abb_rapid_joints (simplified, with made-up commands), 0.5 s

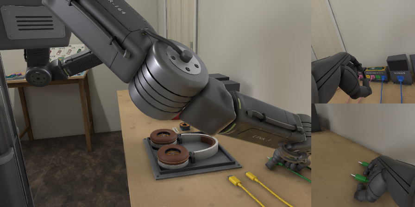R joints 30 39 -38 49 103 -38 -27, 567 -327 -1, -2 51 -86, 100 3 0, 14, tips 14 21 90, 14 58 92, 5 37 62, -8 34 55, -18 33 50. L joints -17 27 1 131 -4 -42 59, 478 266 207, 62 -24 -74, -76 -42 -50, 12, tips 14 -22 91, 14 -56 92, 6 -36 62, -8 -34 55, -18 -32 50. Torso joints 821. Base. Camera 60 -696 343, 39 87 -29, 91 -42 -4
T_ROB_R: MoveAbsJ [30.2,39.2,-38.1,48.6,102.7,-38.4,-27.0], v10, fine, tool0;
T_ROB_R: g_MoveTo 13.7;
T_ROB_R: Set_thumb [14.0,20.9,90.4];
T_ROB_R: Set_index [14.2,57.7,91.6];
T_ROB_R: Set_middle [5.5,36.7,62.3];
T_ROB_R: Set_ring [-8.2,33.7,55.4];
T_ROB_R: Set_little [-18.0,32.8,50.3];
T_ROB_L: MoveAbsJ [-17.3,27.5,0.9,130.7,-3.7,-42.1,58.7], v10, fine, tool0;
T_ROB_L: g_MoveTo 11.8;
T_ROB_L: Set_thumb [14.1,-22.1,90.8];
T_ROB_L: Set_index [14.4,-56.5,91.7];
T_ROB_L: Set_middle [5.7,-36.5,62.0];
T_ROB_L: Set_ring [-8.0,-33.7,55.3];
T_ROB_L: Set_little [-18.0,-32.4,50.3];
Set_torso [820.8];
Set_base [0.0,0.0,0.0];

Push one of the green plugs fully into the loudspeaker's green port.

T_ROB_R: MoveAbsJ [30.2,39.1,-38.1,48.5,102.7,-38.4,-27.1], v10, fine, tool0;
T_ROB_R: g_MoveTo 5.2;
T_ROB_R: Set_thumb [15.0,25.9,90.4];
T_ROB_R: Set_index [14.5,50.2,91.5];
T_ROB_R: Set_middle [5.4,36.7,62.4];
T_ROB_R: Set_little [-17.8,32.8,50.4];
T_ROB_L: MoveAbsJ [-17.3,27.5,0.9,130.7,-3.6,-42.1,58.7], v10, fine, tool0;
T_ROB_L: g_MoveTo 11.7;
T_ROB_L: Set_thumb [14.1,-22.6,90.6];
T_ROB_L: Set_index [14.6,-56.7,91.5];
T_ROB_L: Set_middle [5.7,-36.5,61.5];
T_ROB_L: Set_little [-17.8,-32.5,49.9];
Set_base [0.1,0.2,0.0];
